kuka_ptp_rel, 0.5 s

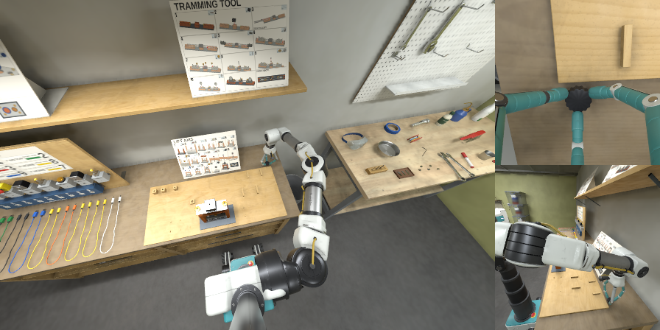R joints 93 33 -123 47 -66 69 132, 690 -309 37, -1 0 -100, 55 83 -1, 28, tips 0 -20 198, 18 12 199, -17 10 199. Torso joints 423. Base. Camera 55 -24 1074, 53 -11 -84, -21 -98 0

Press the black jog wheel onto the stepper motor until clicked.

PTP_REL {A1 11.70, A2 3.22, A3 -0.57, A4 12.90, A5 -1.06, A6 5.67, A7 -0.51}
GRIP(13.5)
SET_thumb({thumb_x 0.0, thumb_y -2.8, thumb_z 1.4})
SET_index({index_x 3.6, index_y 1.8, index_z 1.8})
SET_middle({middle_x -3.8, middle_y 2.1, middle_z 2.2})
